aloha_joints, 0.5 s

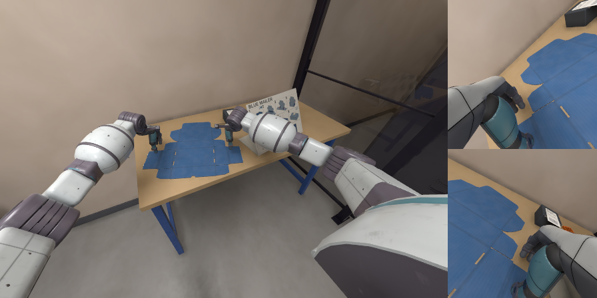R joints 55 48 -48 89 36 -72 52, 775 -379 51, -6 2 -100, 94 -34 -6, 58, tips 22 19 153, 30 97 154, 6 98 154. L joints 72 13 -58 54 45 -60 15, 919 17 58, -5 2 -100, -94 34 6, 58, tips 22 -18 153, 30 -97 155, 6 -97 154. Torso joints 557. Base. Head -25 42. Camera 119 -35 664, 67 -31 -67, -42 -91 0
[1.256, 0.221, -1.012, 0.943, 0.791, -1.044, 0.263, 0.49, 0.022, -0.018, 0.153, 0.030, -0.097, 0.155, 0.006, -0.097, 0.154, 0.952, 0.838, -0.841, 1.550, 0.622, -1.265, 0.904, 0.49, 0.022, 0.019, 0.153, 0.030, 0.097, 0.154, 0.006, 0.098, 0.154, 0.557, 0.000, 0.000, 0.000, -0.436, 0.732]

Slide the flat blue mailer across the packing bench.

[1.231, 0.209, -1.014, 0.910, 0.780, -0.999, 0.252, 0.49, 0.022, -0.018, 0.153, 0.030, -0.097, 0.155, 0.006, -0.098, 0.154, 0.921, 0.826, -0.847, 1.526, 0.594, -1.220, 0.915, 0.49, 0.021, 0.019, 0.153, 0.030, 0.097, 0.154, 0.006, 0.098, 0.154, 0.557, 0.000, 0.000, 0.000, -0.435, 0.732]
